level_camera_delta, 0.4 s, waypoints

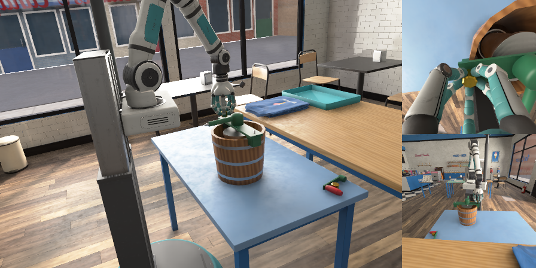R 68 423 1313, 0 100 -1, -64 0 -77, 22, tips 0 -19 145, 19 -6 146, 12 17 145, -10 15 145, -17 -6 144. Base. Camera 1412, -4 37 93, 100 10 0

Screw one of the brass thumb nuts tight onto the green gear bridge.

R500497500500444500504t500497500i502499500m501502500r499502500l498499500 B500500500
